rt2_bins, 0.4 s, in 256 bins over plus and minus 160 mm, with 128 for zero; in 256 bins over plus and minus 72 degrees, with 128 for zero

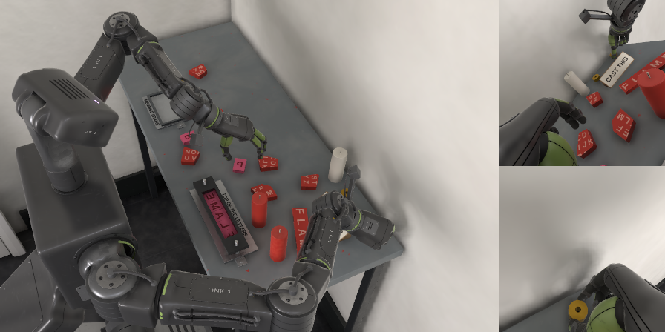R 675 -197 17, 39 31 -87, 64 -77 1, 13, tips 15 27 124, 15 66 125, 6 44 70, -10 40 62, -21 40 56. L 440 99 107, 15 -5 -99, -91 38 -15, 66, tips 15 -6 125, 24 -88 126, 7 -87 125, -10 -41 66, -21 -40 59. Base. Camera 78 -719 1116, 27 59 -76, 91 -42 0

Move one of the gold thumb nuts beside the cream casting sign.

0 128 128 135 128 128 128 255 128 128 128 128 128 128 128 128 126 128 128 126 128 128 126 128 128 128 128 128 128 80 128 128 128 128 128 128 128 128 128 128 128 128 128 128 128 128 128 128
